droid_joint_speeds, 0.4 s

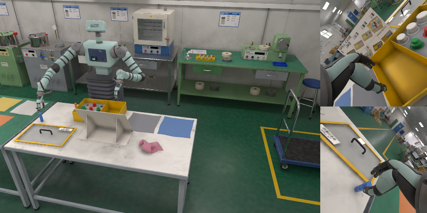R joints 52 37 -42 50 65 -54 29, 647 -306 133, 0 1 -100, 100 6 0, 39, tips 12 13 105, 18 65 105, 3 66 106. L joints 2 40 -4 129 59 -103 62, 389 308 199, 1 1 -100, -100 -5 -1, 60, tips 13 -3 105, 17 -76 105, 3 -76 105. Torso joints 370. Base. Camera 2229 1109 1232, -85 -18 -50, -22 98 1

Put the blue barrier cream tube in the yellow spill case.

[0.13, -0.21, -0.01, -0.57, -0.15, 0.21, 0.05, 0.51, 0.000, 0.000, 0.000, 0.000, 0.000, 0.000, 0.000, 0.000, 0.000, 0.00, 0.00, 0.00, 0.00, 0.00, 0.00, 0.00, 0.25, 0.000, 0.000, 0.000, 0.000, 0.000, 0.000, 0.000, 0.000, 0.000, 0.000, 0.000, 0.000, 0.000]
